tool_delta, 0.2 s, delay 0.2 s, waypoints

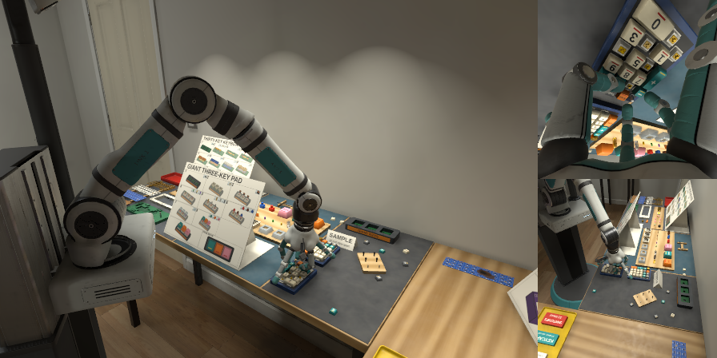R 81 609 885, -8 98 16, -52 -18 83, 42, tips 0 -19 138, 112 -36 130, 20 28 147, -20 28 146, -111 -36 130. Base. Camera 644, -1 34 94, 100 2 0

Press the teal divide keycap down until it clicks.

R502509501498502500525t500461514i501500499m500500500r500500500l498500498 B500500500
